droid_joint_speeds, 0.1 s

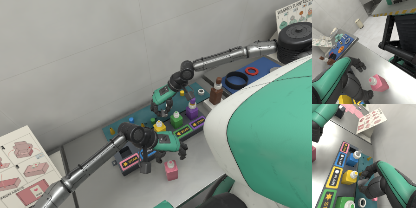R joints 102 39 -112 98 106 -36 -21, 497 -37 149, 1 -1 -100, 35 94 0, 10, tips 15 35 124, 24 60 125, 6 62 125, -10 42 56, -22 41 51. L joints 83 55 -93 126 102 -55 -45, 307 49 145, 1 0 -100, 29 96 0, 63, tips 15 -8 125, 24 -85 125, 6 -85 126, -10 -40 66, -21 -39 60. Torso joints 285. Base. Camera 45 194 776, 61 -27 -74, -50 -86 -10

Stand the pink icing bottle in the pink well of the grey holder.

[-0.22, -0.21, 0.31, -0.22, 0.36, -0.39, -0.72, 1.00, 0.000, 0.000, 0.000, 0.000, 0.000, 0.000, 0.000, 0.000, 0.000, 0.000, 0.000, 0.000, 0.000, 0.000, 0.000, 0.00, 0.00, 0.00, 0.01, -0.01, 0.00, 0.01, 0.35, 0.000, 0.000, 0.000, 0.000, 0.000, 0.000, 0.000, 0.000, 0.000, 0.000, 0.000, 0.000, 0.000, 0.000, 0.000, 0.000, 0.000, 0.000, 0.00]
